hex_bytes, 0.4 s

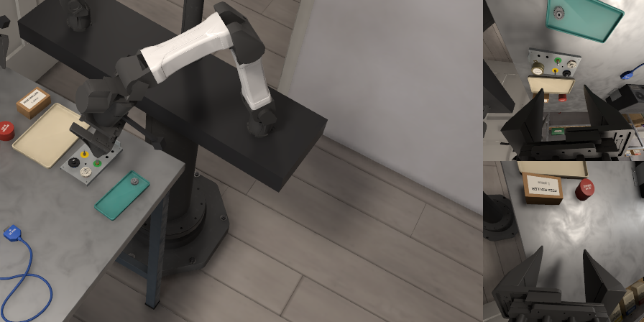R -463 1415 1265, 14 84 -53, -71 -29 -64, 75. L -142 1351 1008, -46 88 12, -26 0 -97, 75. Camera 2297, 11 80 59, 99 -13 0

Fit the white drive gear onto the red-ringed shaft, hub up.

done
